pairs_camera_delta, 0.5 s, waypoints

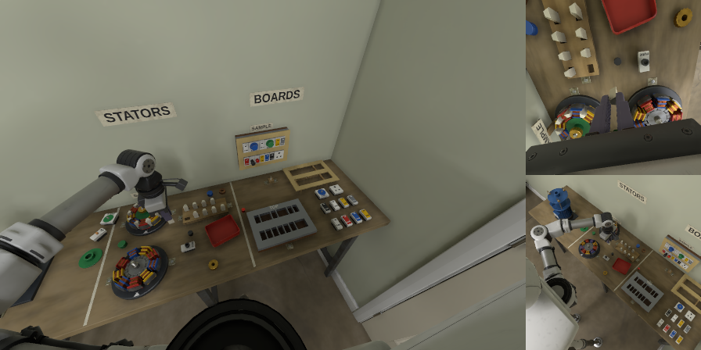R -320 135 620, 0 73 68, 40 63 -67, 11. Base. Camera 645, 0 -73 -68

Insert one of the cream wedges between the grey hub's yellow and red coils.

position x=-41 y=+118 z=-106 rotation rx=+0.0 ry=-10.0 rz=-9.5 grip=-11
